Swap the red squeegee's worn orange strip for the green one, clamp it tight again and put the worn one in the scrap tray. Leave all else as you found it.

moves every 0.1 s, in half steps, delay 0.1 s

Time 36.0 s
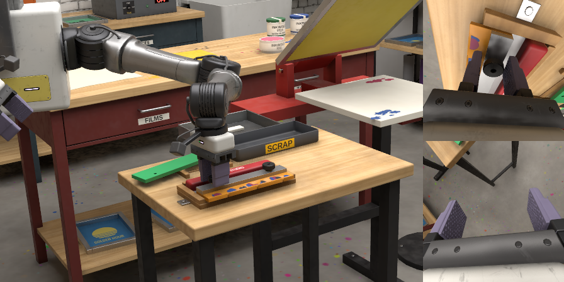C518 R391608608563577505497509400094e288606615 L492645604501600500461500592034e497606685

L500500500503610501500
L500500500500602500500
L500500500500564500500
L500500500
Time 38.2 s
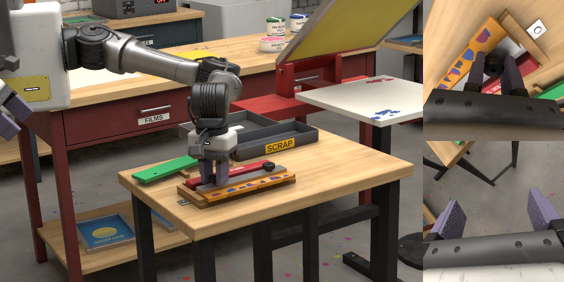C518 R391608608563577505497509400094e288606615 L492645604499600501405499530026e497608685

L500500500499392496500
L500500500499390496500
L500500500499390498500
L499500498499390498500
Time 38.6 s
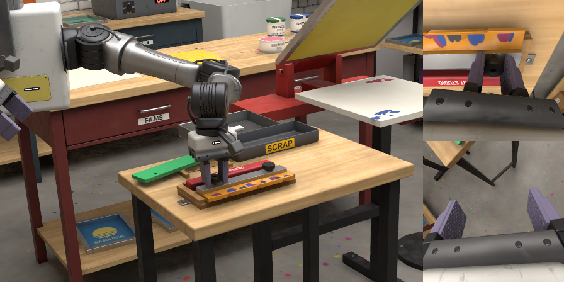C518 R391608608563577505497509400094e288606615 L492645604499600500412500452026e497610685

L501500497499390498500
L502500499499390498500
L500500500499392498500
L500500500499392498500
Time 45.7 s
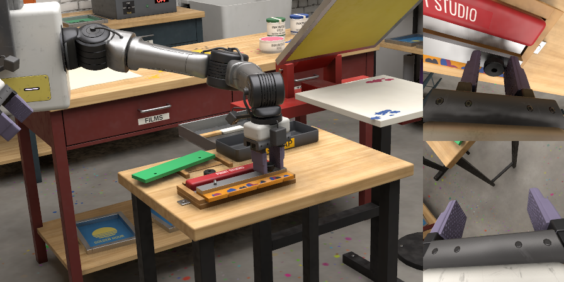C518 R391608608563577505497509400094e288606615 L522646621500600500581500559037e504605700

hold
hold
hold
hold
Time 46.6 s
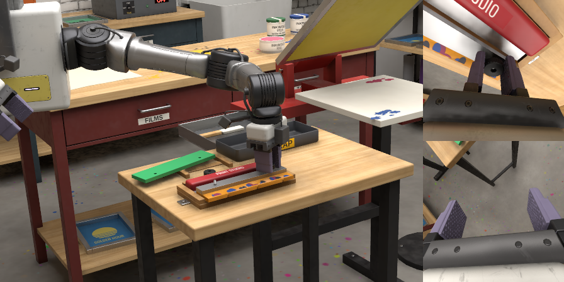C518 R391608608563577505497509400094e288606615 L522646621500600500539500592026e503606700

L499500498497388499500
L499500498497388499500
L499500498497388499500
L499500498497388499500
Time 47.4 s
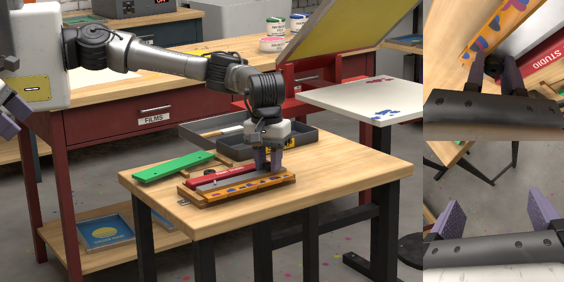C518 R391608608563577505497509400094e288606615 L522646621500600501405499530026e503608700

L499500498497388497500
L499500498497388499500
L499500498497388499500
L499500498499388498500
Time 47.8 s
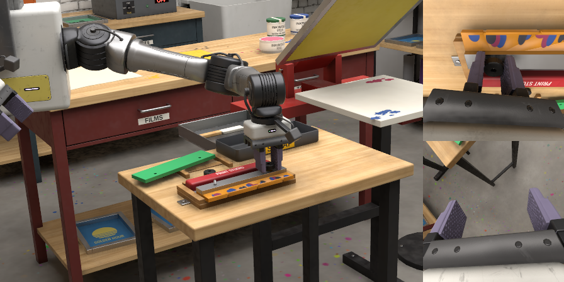C518 R391608608563577505497509400094e288606615 L522646621500600500414500450026e503609700

L499500498499388498500
L499500498499388498500
L499500498499388498500
L499500498499388498500
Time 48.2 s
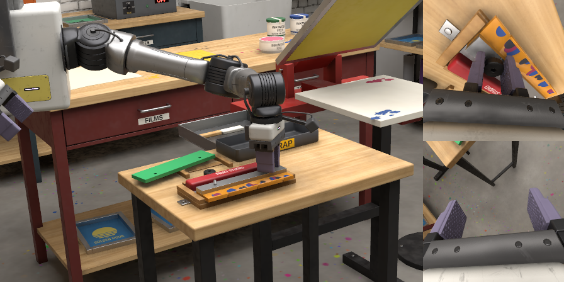C518 R391608608563577505497509400094e288606615 L522646621500600500480500402026e502610700

L499500498500388500500
L499500498498388501500
L499500498497388499500
L499500498497388499500
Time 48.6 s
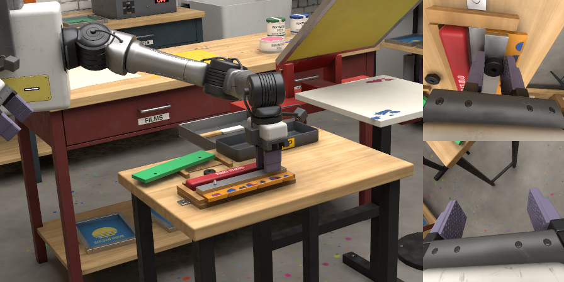C518 R391608608563577505497509400094e288606615 L522645621500600500559500419026e502612699

L499500498497388499500
L499500498497396499510
L499500498497434499508
hold
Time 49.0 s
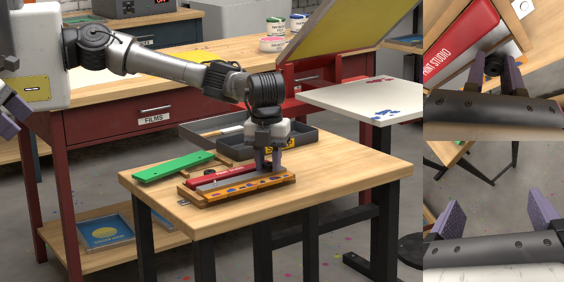C518 R391608608563577505497509400094e288606615 L522645621500600500597500476026e501613699

hold
hold
hold
L503500501500508500500
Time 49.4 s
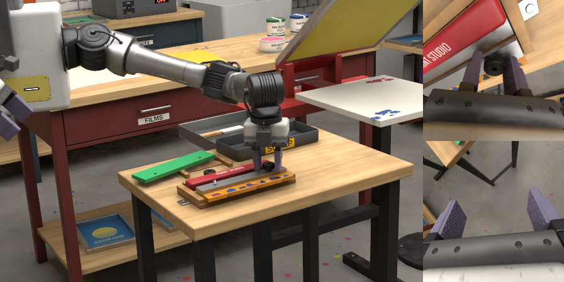C518 R391608608563577505497509400094e288606615 L522646621500600500597500477034e501613699

L503500501500546500500
L500500500500588500500
L500500500500608500500
L500500500502610499500
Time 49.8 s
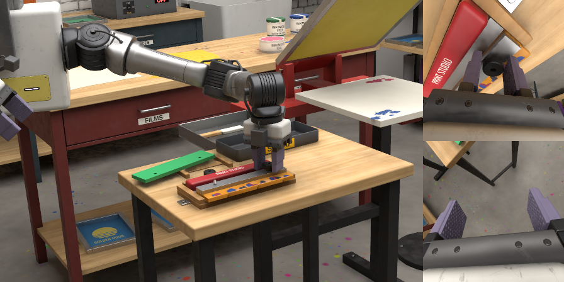C518 R391608608563577505497509400094e288606615 L522646621500600500571499430034e502612699

L500498500502610499500
L500498500500610500500
L500500500500612500500
L500500500500612500500
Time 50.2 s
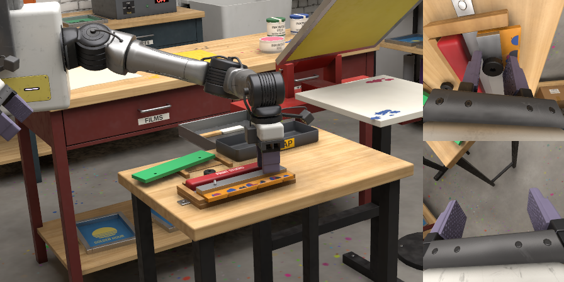C518 R391608608563577505497509400094e288606615 L523645621501600499496499400034e502610700

L500500500502612499500
L500500500502612499500
L500500500503612501500
L500500500501612502500
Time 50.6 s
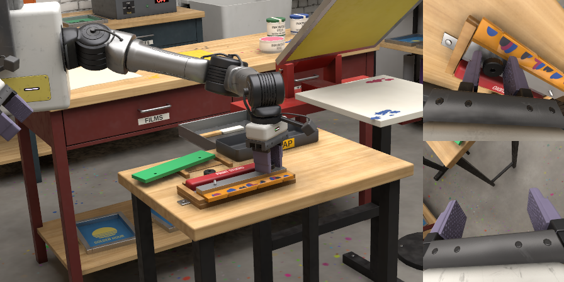C518 R391608608563577505497509400094e288606615 L522645621500600500424500436034e503609700

L500500500500612500500
L500500500500610500500
L500500500500612500500
L500500500500612500500
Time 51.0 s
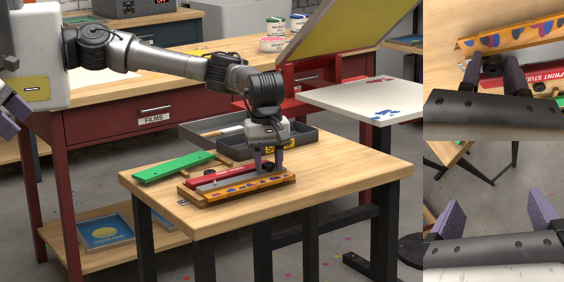C518 R391608608563577505497509400094e288606615 L522645621500600499401500514034e503607700

L500500500502612499500
L500500500502612499500
L500500500502612499500
L500500500500612500500
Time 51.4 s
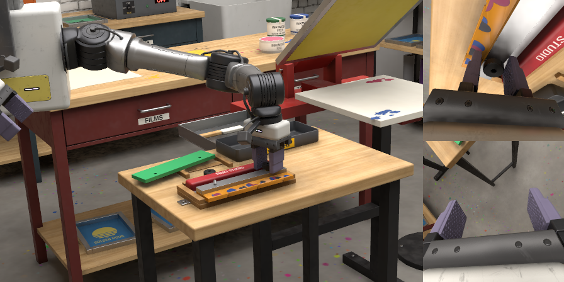C518 R391608608563577505497509400094e288606615 L522645621501600500444501583034e503606700

L500500500501610502500
L500500500503610501500
L500500500502612499500
L500500500500612500500
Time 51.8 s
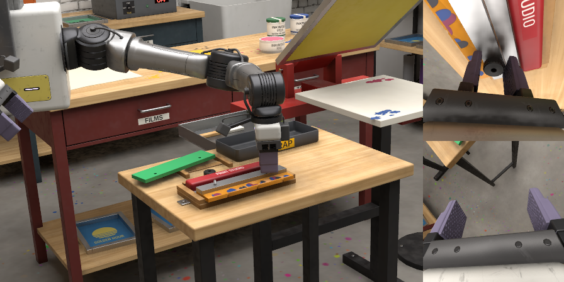C518 R391608608563577505497509400094e288606615 L522645621501600500523500597034e503605700

L500500500500612500500
L500500500500604500500
L500500500502566499500
hold
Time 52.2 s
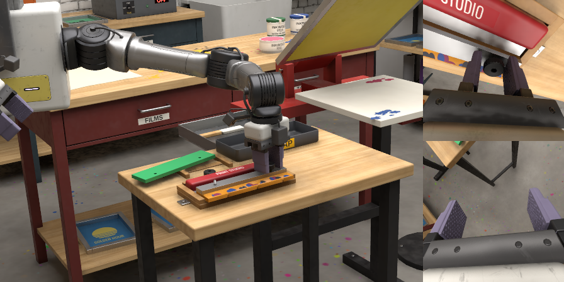C518 R391608608563577505497509400094e288606615 L523645621501600500580500560034e504605701

L500500500500504500500
L500500500500500500480
hold
hold
hold
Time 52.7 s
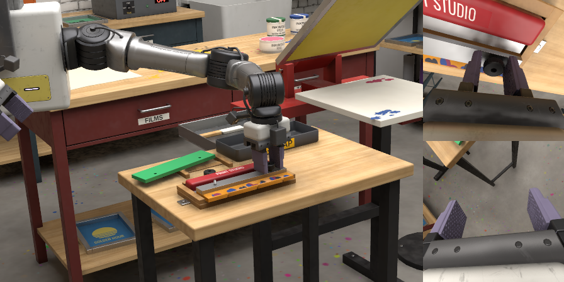C518 R391608608563577505497509400094e288606615 L523645621501600500581499559027e504605701

hold
hold
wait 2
L500500500498454501500
L500500500498406501500
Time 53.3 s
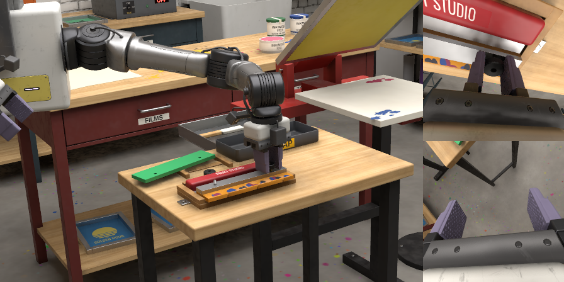C518 R391608608563577505497509400094e288606615 L523645621501600500573499569026e504605701

L500500500498388501500
L499500498498390501500
L499500498498388501500
L499500498497388499500
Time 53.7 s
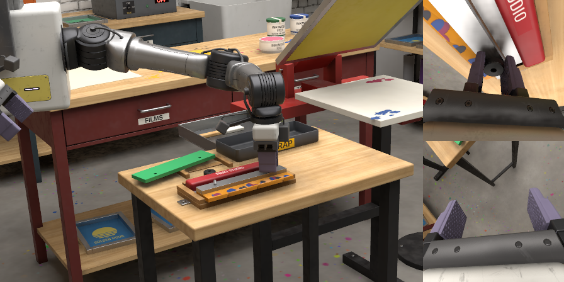C518 R391608608563577505497509400094e288606615 L523645621500600501498499600026e503606700

L499500498497388499500
L499500498496388499500
L499500498496388499500
L499500498497390499500
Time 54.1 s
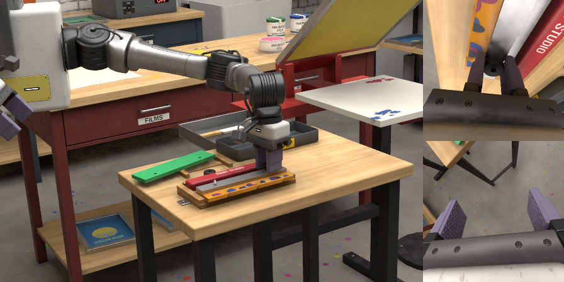C518 R391608608563577505497509400094e288606615 L523645621500600500425500566026e503607700

L499500498497388499500
L499500498497388499500
L499500498499388498500
L499500498499388496500
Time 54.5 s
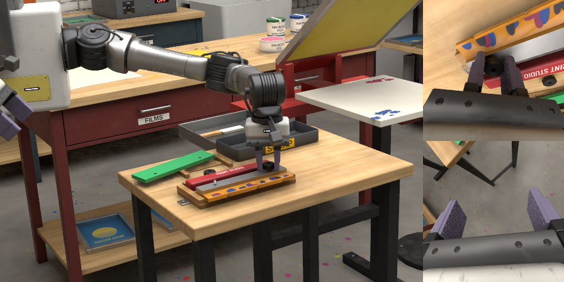C518 R391608608563577505497509400094e288606615 L522645621499600500401499488026e503608700

L501500497499388496500
L501500497499388498500
L501500497499388498500
L501500497499388498500
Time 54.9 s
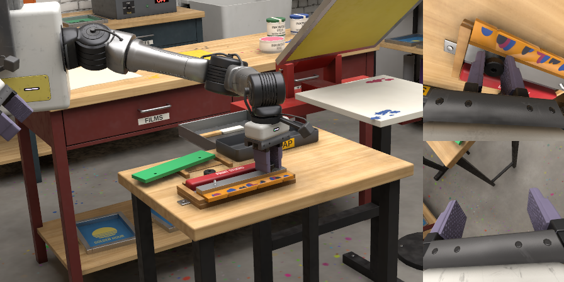C518 R391608608563577505497509400094e288606615 L522645621500600500442500419026e503609700

L501500497499388498500
L501500497499388498500
L501500497499388498500
L502500499499388498500
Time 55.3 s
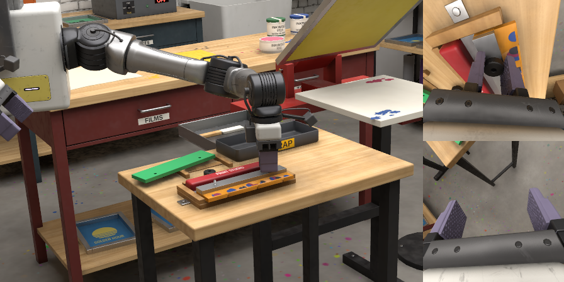C518 R391608608563577505497509400094e288606615 L522645621500600500521500402026e502610699

L502500499499388498500
L502500499499388498500
L502500499499388498500
L500500500499396498510
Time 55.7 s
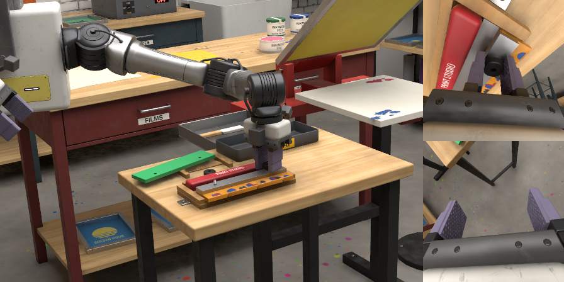C518 R391608608563577505497509400094e288606615 L522645621500600500587500450026e502612699

L500500500499434498509
hold
L500500500
L500500500500508500500
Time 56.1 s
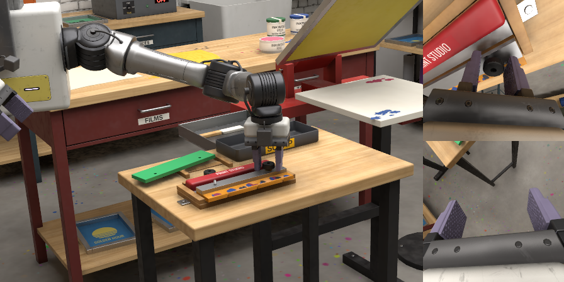C518 R391608608563577505497509400094e288606615 L522645621500600500597500477035e501613699

L500500500500546500500
L500500500500588500500
L500498500500608500500
L500498500500612500500
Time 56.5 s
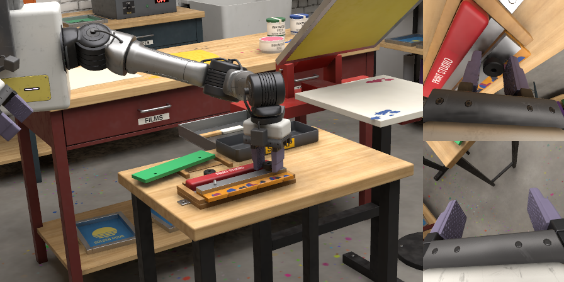C518 R391608608563577505497509400094e288606615 L522645621500600500572500430035e502611699

L500500500502612499500
L500500500502612499500
L502500499500612500500
L502500499500612500500
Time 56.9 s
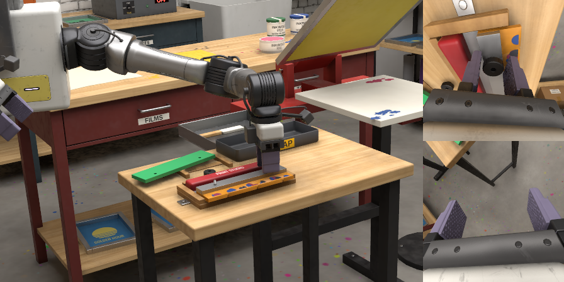C518 R391608608563577505497509400094e288606615 L522645621500600500496500400035e502610700

L500500500500612500500
L498500501502612499500
L500500500502612499500
L500500500501610502500
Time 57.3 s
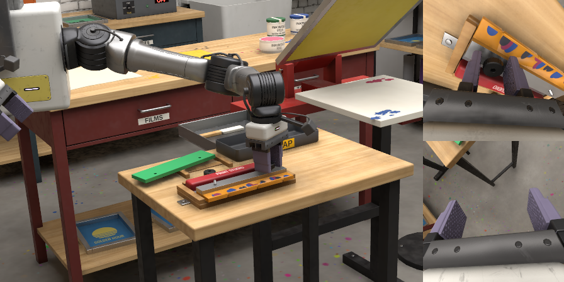C518 R391608608563577505497509400094e288606615 L522645621501600500423501436035e503608700

L500500500501610502500
L500500500500612500500
L500500500500612500500
L500500500502612499500
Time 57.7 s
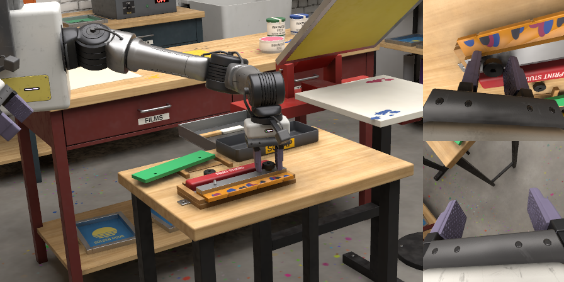C518 R391608608563577505497509400094e288606615 L522645621500600500401500513035e503607700

L500500500502612499500
L500500500500612500500
L500500500500612500500
L500500500500612500500
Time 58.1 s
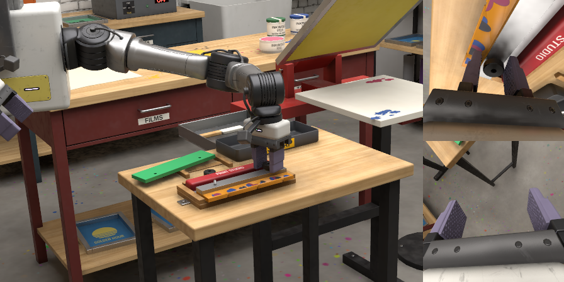C518 R391608608563577505497509400094e288606615 L522645621501600500443501582035e503606701

L500500500502612499500
L500500500502612499500
L500500500503612501500
L500500500503610501500
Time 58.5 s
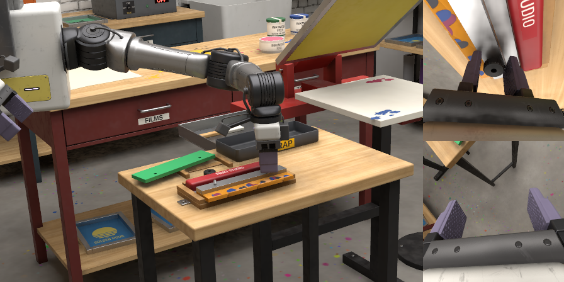C518 R391608608563577505497509400094e288606615 L522645621501600500523500597035e504605701

L500500500500612500500
L500500500500604500500
L500500500500566500500
hold
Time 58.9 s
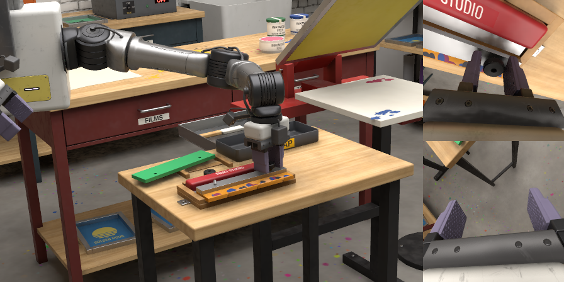C518 R391608608563577505497509400094e288606615 L522645621501600499580500560035e504604701

hold
L500500500500500500480
hold
hold
hold
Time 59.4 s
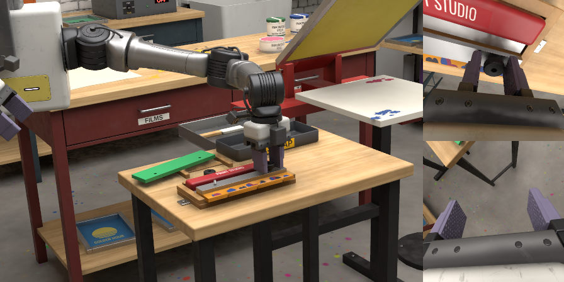C518 R391608608563577505497509400094e288606615 L523645621501600499581500559027e504604701

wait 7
L497500499
hold
hold
L497500499500454500500
L497500499500406500500
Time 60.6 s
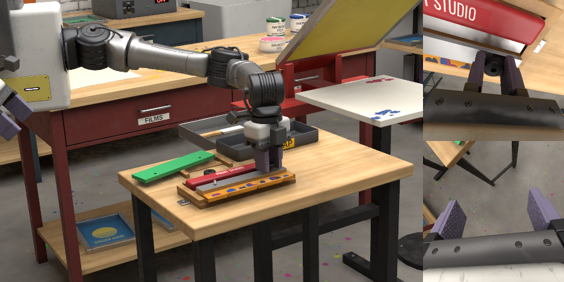C518 R391608608563577505497509400094e288606615 L523645621501600499573500568026e504605701

L497500499500388500500
L497500499498388501500
L497500499498388501500
L497500497498386501500
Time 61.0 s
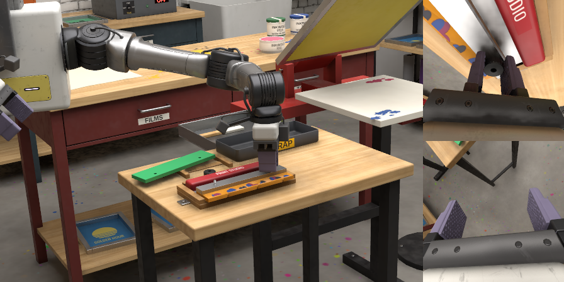C518 R391608608563577505497509400094e288606615 L523645621501600500499500600026e503606700

L497500497498386501500
L497500497497388499500
L497500497497388499500
L499500496497388499500
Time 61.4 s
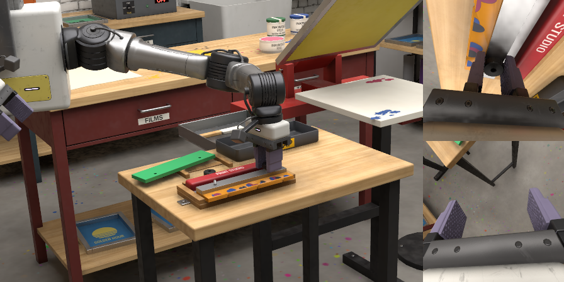C518 R391608608563577505497509400094e288606615 L523645621500600501425500566026e503607700

L499500496497388499500
L499500496497386497500
L499500496497386497500
L499500496497388499500
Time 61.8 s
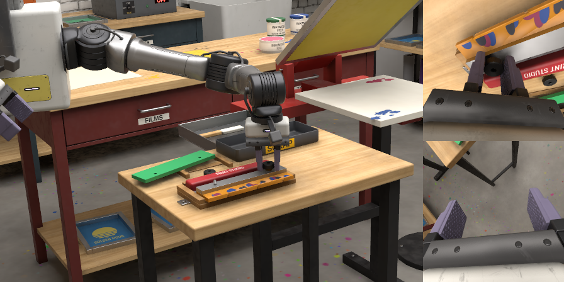C518 R391608608563577505497509400094e288606615 L522645621500600500401500489026e503608700

L499500496499388498500
L499500496499386498500
L499500496499386498500
L499500496499388498500
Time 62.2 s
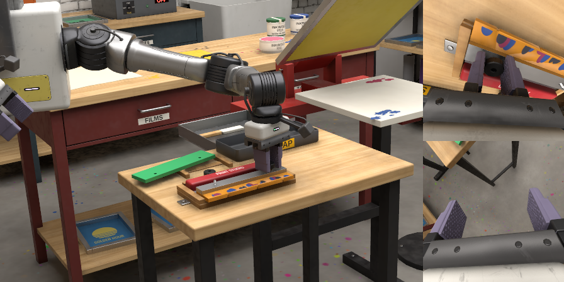C518 R391608608563577505497509400094e288606615 L522645621499600500441500419026e503609700

L499500496499388498500
L499500496499388498500
L499500496499386498500
L499500498499386498500
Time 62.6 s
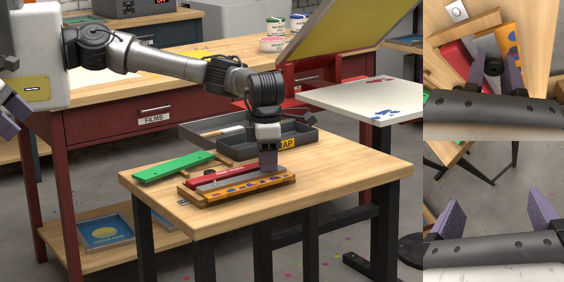C518 R391608608563577505497509400094e288606615 L522645621500600500521500402026e502610699

L499500498497388499500
L499498498497388499500
L499498498497388499500
L499500498497396499510
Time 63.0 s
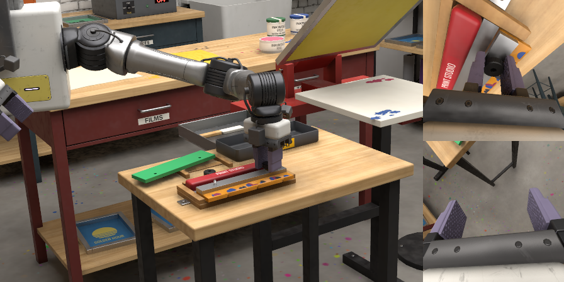C518 R391608608563577505497509400094e288606615 L522645621500600500587500450026e502612699

L499500498499434498509
hold
hold
L500500500500508500500
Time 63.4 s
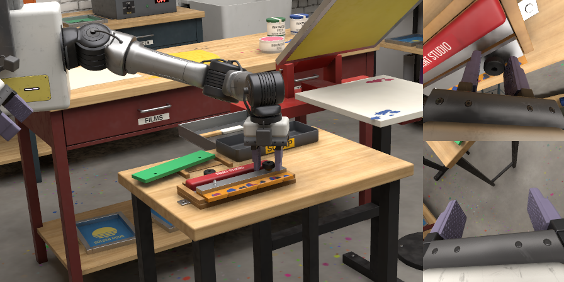C518 R391608608563577505497509400094e288606615 L522645621501600500597499477035e501612699

L502500499500546500500
L500500500500588500500
L500498500500608500500
L500500500502612499500
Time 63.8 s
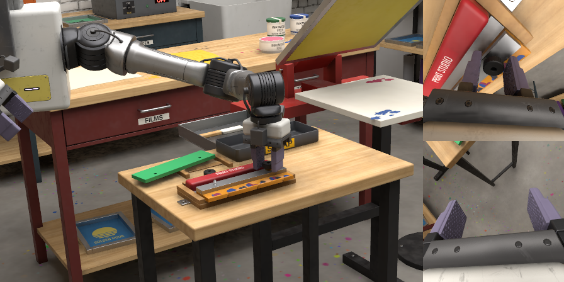C518 R391608608563577505497509400094e288606615 L522645621500600499572499430035e502611699

L500500500502612499500
L500500500500612500500
L501500502500610500500
L501500502502612499500
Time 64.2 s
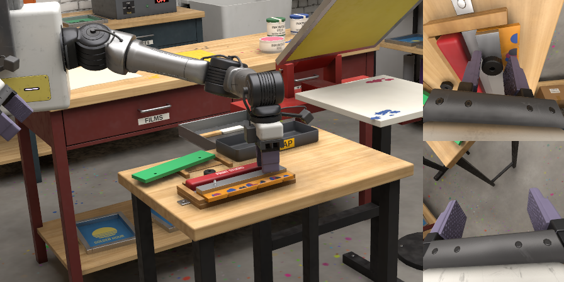C518 R391608608563577505497509400094e288606615 L522645621501600499496499400035e502610700

L500500500503612501500
L499500498501612502500
L499500498500610500500
L501500502500612500500
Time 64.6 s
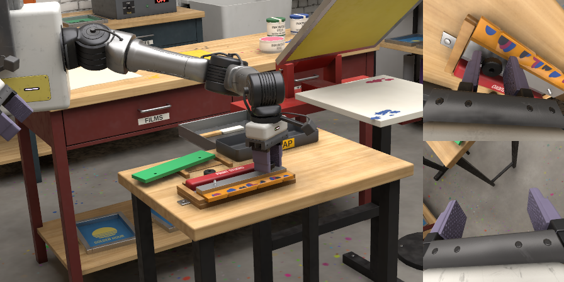C518 R391608608563577505497509400094e288606615 L522645621500600500424500435035e503608700

L501500502502612499500
L500500500500612500500
L499500498500612500500
L502498499500612500500
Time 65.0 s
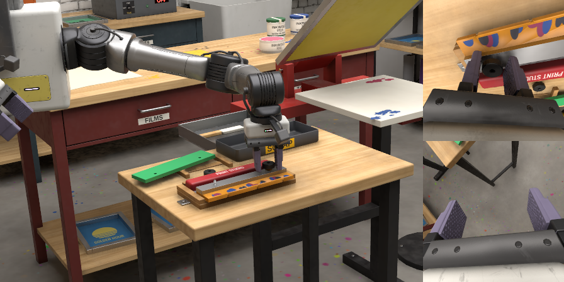C518 R391608608563577505497509400094e288606615 L522645621500600499401500514035e503607700

L500500500502612499500
L500500500502610499500
L500500500500610500500
L500500500500612500500
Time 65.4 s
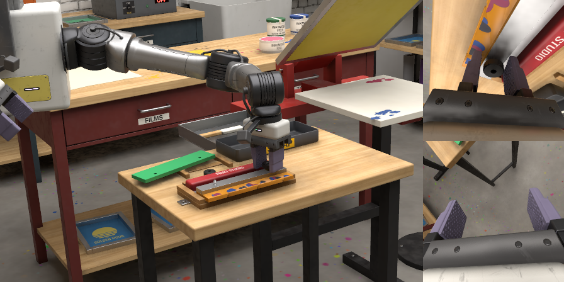C518 R391608608563577505497509400094e288606615 L522645621501600499443501582035e503606700

L500500500502612499500
L500500500502612499500
L500500500503612501500
L500500500503612501500
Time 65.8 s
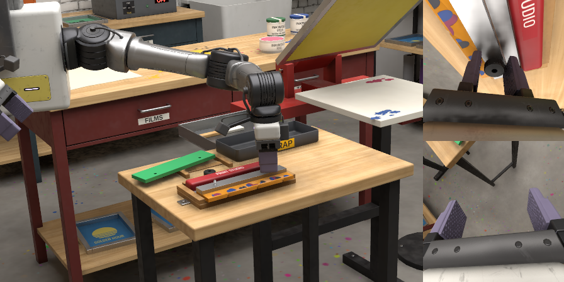C518 R391608608563577505497509400094e288606615 L522645621501600500523500597035e504605700

L500500500500612500500
L500500500500604500500
L500500500500566500500
L500500500500524500500
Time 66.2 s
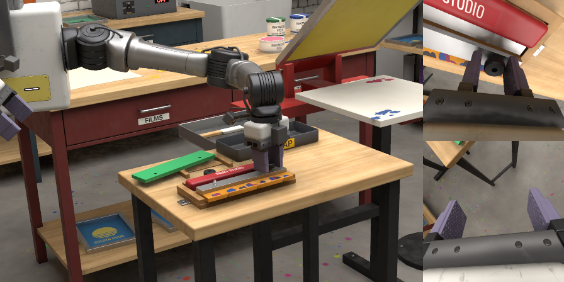C518 R391608608563577505497509400094e288606615 L522645621500600499580500560035e504604700

hold
L500500500500498500480
hold
hold
